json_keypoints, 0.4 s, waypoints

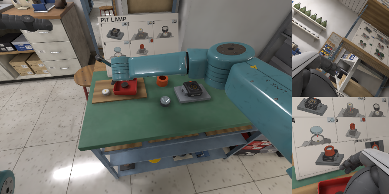R 698 -35 77, 44 38 -82, 66 -75 0, 94, tips 15 -7 124, 21 100 125, 4 103 125. L 514 103 402, 44 -90 -7, -86 -40 -31, 96, tips 15 12 123, 21 -106 124, 4 -106 125. Base. Camera 200 -21 455, 65 -18 -73, -27 -96 0
{"right": {"points": [645.2, -80.7, 174.7, 660.0, 7.6, 76.7, 735.0, -77.7, 77.0], "thumb": [15.2, -7.1, 123.8], "index": [20.6, 100.1, 125.2], "middle": [3.8, 102.9, 125.1]}, "left": {"points": [461.3, 210.4, 409.4, 463.5, 79.7, 383.5, 563.7, 125.7, 419.7], "thumb": [15.1, 11.9, 123.1], "index": [21.2, -105.6, 124.3], "middle": [4.1, -106.1, 125.3]}, "base": [0.0, 0.0, 0.000]}

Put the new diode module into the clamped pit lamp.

{"right": {"points": [664.2, -49.7, 186.2, 654.9, 11.2, 76.0, 722.9, -28.7, 76.3], "thumb": [15.2, 9.1, 124.1], "index": [21.1, 82.8, 125.4], "middle": [3.9, 82.3, 125.1]}, "left": {"points": [461.3, 210.6, 409.5, 463.4, 79.9, 383.5, 563.6, 125.8, 419.7]}, "base": [0.0, 0.2, 0.000]}
